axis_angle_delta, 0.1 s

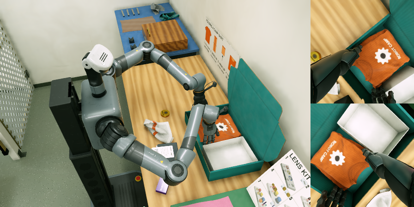R 580 -52 119, 4 81 -59, 3 -59 -80, 26, tips 58 103 74, 33 140 101, 6 153 101, -22 144 97. L 600 14 122, 1 -81 -59, -4 -59 81, 26, tips 58 -104 74, 33 -140 101, 6 -152 102, -22 -144 97. Base. Camera 150 -934 1214, 12 72 -69, 97 -22 -6

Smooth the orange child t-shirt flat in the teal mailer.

right position: 0.0 0.0 -0.5; gripper: 2.7; thumb: -0.1 0.0 0.0; index: 0.0 0.2 -0.3; middle: 0.0 0.0 0.0; ring: 0.0 0.0 0.0
left position: 0.0 0.1 -0.6; gripper: 2.6; thumb: 0.0 0.0 0.0; index: 0.0 -0.3 -0.4; middle: 0.0 -0.1 -0.1; ring: 0.0 0.0 0.0
base: 0.0 0.0 0.0
